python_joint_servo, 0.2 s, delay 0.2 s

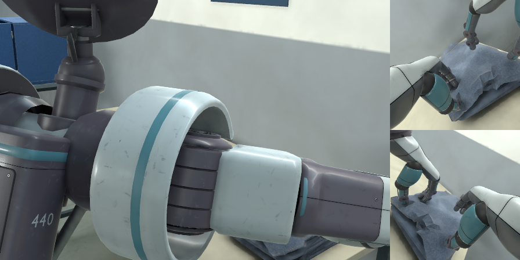R joints 95 67 -101 131 3 -65 94, 646 -243 132, 39 -1 -92, 92 -3 39, 79, tips 21 11 154, 30 109 155, 6 112 155. L joints 83 29 -78 106 34 -60 46, 705 -104 94, 11 -8 -99, -82 56 -14, 37, tips 22 -30 153, 30 -89 155, 6 -86 154. Torso joints 486. Base. Camera -403 -426 733, 86 39 -32, 42 -91 3
right.servo_j([1.653, 1.172, -1.755, 2.293, 0.058, -1.139, 1.634])
right.gripper.move(0.079)
right.move_thumb(0.021, 0.011, 0.154)
right.move_index(0.030, 0.109, 0.155)
right.move_middle(0.006, 0.112, 0.155)
left.servo_j([1.442, 0.500, -1.361, 1.847, 0.587, -1.049, 0.810])
left.gripper.move(0.037)
left.move_thumb(0.022, -0.030, 0.153)
left.move_index(0.030, -0.089, 0.155)
left.move_middle(0.006, -0.086, 0.154)
torso.move(0.486)
base.move(0.000, 0.000, 0.000)

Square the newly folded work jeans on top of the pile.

right.servo_j([1.587, 1.174, -1.757, 2.352, -0.120, -1.219, 1.705])
right.gripper.move(0.064)
right.move_thumb(0.021, 0.016, 0.154)
right.move_index(0.030, 0.101, 0.154)
right.move_middle(0.006, 0.102, 0.154)
left.gripper.move(0.036)
left.move_index(0.030, -0.087, 0.154)
